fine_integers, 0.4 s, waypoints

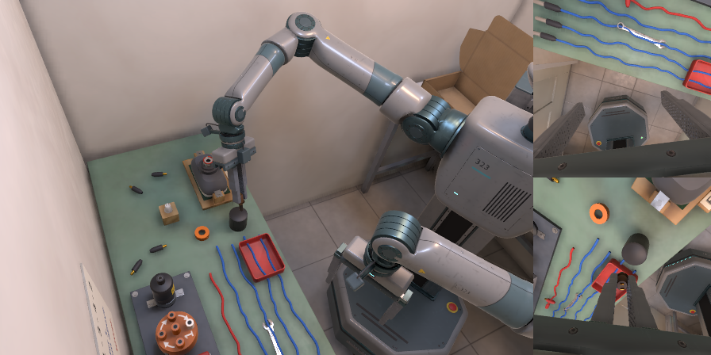R 502 -541 154, 19 36 -92, -98 -1 -21, 17. L 589 -118 264, 0 0 -100, 0 -100 0, 128. Base. Camera 1034 -97 1096, -53 -36 -77, -64 76 9
50223,-54093,15401,-19799,18909,1560,1651,58852,-11803,26410,-31395,-28,28,12800,0,0,0

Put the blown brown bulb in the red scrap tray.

53869,-43134,10546,-13130,21418,4459,17,58875,-11778,26417,-31408,-29,35,12800,6,17,3
